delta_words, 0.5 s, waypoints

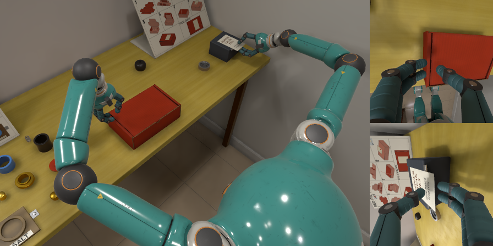R 315 803 1138, -65 56 51, 44 83 -35, 22, tips 0 -20 146, 12 19 147, -12 19 147. L -206 744 638, 13 97 21, 69 -24 68, 16, tips 0 17 145, 12 -16 147, -12 -16 146. Base. Camera 883, 4 78 63, 100 -5 0

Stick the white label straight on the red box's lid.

R right 0 ccw 1 close 19t500511500i500491500m500490500 L away 1t500500500i500500500m500500500 B500500500
